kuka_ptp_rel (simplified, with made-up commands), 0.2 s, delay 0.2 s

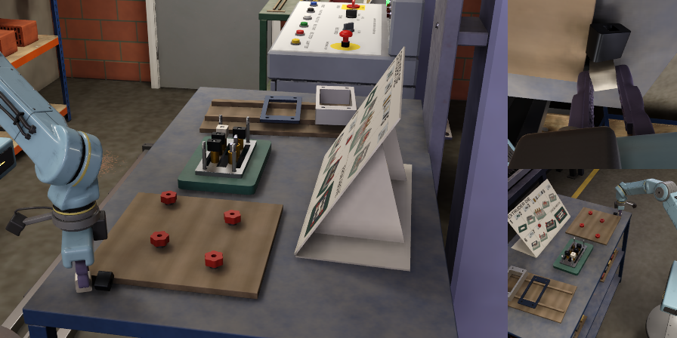R joints 40 56 16 67 -34 68 -65, 608 -350 27, 0 0 -100, 39 -92 0, 21. Torso joints 503. Base. Camera 1021 -1163 615, -16 89 -43, 98 17 0

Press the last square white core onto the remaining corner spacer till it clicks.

PTP_REL {A1 -0.01, A2 -0.99, A3 0.00, A4 -0.26, A5 -0.10, A6 1.44, A7 -0.71}
GRIP(0.0)
